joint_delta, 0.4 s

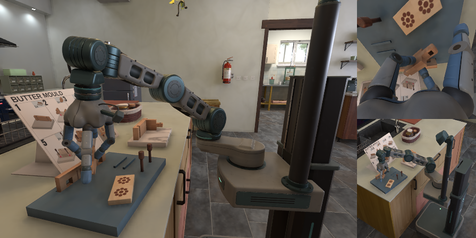R joints 20 -64 50 28 -41 104 59, 562 284 110, 13 -9 -99, 91 41 8, 13, tips 0 -14 157, 111 0 149, 0 18 157, -111 0 149. Torso joints 532. Base. Camera 283 723 323, 8 -97 -24, -100 -8 0

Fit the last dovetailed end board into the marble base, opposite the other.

R844234499444194450538487t500519489i493500504m500471481r507500504 B500500500
